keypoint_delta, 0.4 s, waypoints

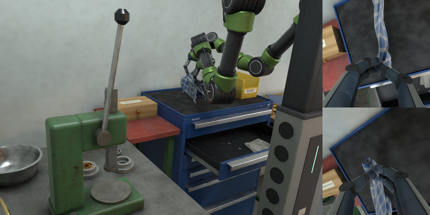R 193 386 1761, -21 98 6, 96 20 19, 0, tips 0 -9 145, 12 5 147, -12 3 147. L 221 384 1560, -21 93 29, 97 18 14, 0, tips 0 8 145, 12 -2 147, -12 -4 146. Base. Camera 1489, 2 33 95, 100 -6 0

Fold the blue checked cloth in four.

R496500502497499509497500503t500526485i500479488m500479489 L465506491497493519497490525t500473484i500521488m500521489 B500500500
